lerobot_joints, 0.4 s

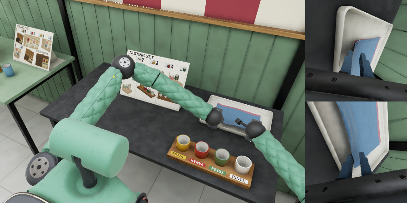R joints 96 73 -97 115 -125 56 -35, 817 -449 34, 72 0 -69, 69 -3 72, 18. L joints 115 -1 -117 94 64 -66 15, 818 -253 36, 72 0 -69, 69 -3 72, 18. Torso joints 489. Base. Camera -196 -357 971, 68 35 -64, 45 -89 -1
{"right_j1.pos": 96.0, "right_j2.pos": 73.2, "right_j3.pos": -97.0, "right_j4.pos": 115.2, "right_j5.pos": -125.1, "right_j6.pos": 55.8, "right_j7.pos": -34.5, "right_grip.pos": 17, "left_j1.pos": 114.9, "left_j2.pos": -1.2, "left_j3.pos": -117.3, "left_j4.pos": 93.8, "left_j5.pos": 64.0, "left_j6.pos": -66.4, "left_j7.pos": 14.5, "left_grip.pos": 17, "t1.pos": 489.3, "forward.pos": 0.0, "left.pos": 0.0, "turn_left.pos": 0.0}

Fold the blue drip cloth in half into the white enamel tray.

{"right_j1.pos": 98.7, "right_j2.pos": 75.6, "right_j3.pos": -94.7, "right_j4.pos": 118.7, "right_j5.pos": -121.5, "right_j6.pos": 59.9, "right_j7.pos": -36.2, "right_grip.pos": 32, "left_j1.pos": 118.2, "left_j2.pos": -0.2, "left_j3.pos": -114.7, "left_j4.pos": 97.1, "left_j5.pos": 66.9, "left_j6.pos": -68.9, "left_j7.pos": 14.2, "left_grip.pos": 32, "t1.pos": 490.4, "forward.pos": 0.0, "left.pos": 0.0, "turn_left.pos": 0.0}
